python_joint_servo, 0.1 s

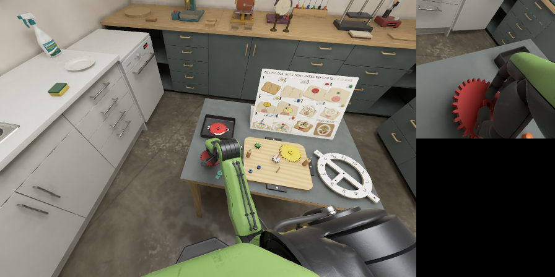R joints 3 -3 116 -82 -4, 487 -135 42, -1 0 -100, 100 6 -1, 5, tips 18 32 107, 18 59 108, 7 44 65, -10 41 58. Torso joints 771. Base. Camera 127 -19 669, 59 -17 -79, -27 -96 0
arm.servo_j([0.056, -0.049, 2.021, -1.435, -0.077])
arm.gripper.move(0.005)
arm.move_thumb(0.018, 0.032, 0.107)
arm.move_index(0.018, 0.059, 0.108)
arm.move_middle(0.007, 0.044, 0.065)
arm.move_ring(-0.010, 0.041, 0.058)
torso.move(0.771)
base.move(0.000, 0.000, 0.000)

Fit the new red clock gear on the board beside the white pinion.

arm.servo_j([0.051, -0.049, 2.027, -1.433, -0.077])
arm.gripper.move(0.000)
arm.move_thumb(0.018, 0.034, 0.105)
arm.move_index(0.019, 0.054, 0.106)
base.move(-0.022, 0.001, -0.077)
